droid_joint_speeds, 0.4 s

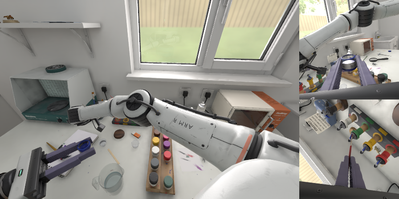R joints 87 -10 -126 35 -121 93 -109, 674 -215 169, 37 -81 -44, 50 58 -64, 5. L joints 34 41 -45 102 -45 48 -80, 430 -11 252, 0 -100 0, -100 0 0, 36. Torso joints 334. Base. Head -35 34. Camera 143 -51 582, 68 -47 -56, -57 -82 0

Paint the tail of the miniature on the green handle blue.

[0.02, 0.01, 0.01, 0.11, 0.01, 0.05, 0.07, 1.00, 0.00, 0.00, 0.00, 0.00, 0.00, 0.00, 0.00, 1.00, 0.000, 0.000, 0.000, 0.000, 0.00, 0.00]
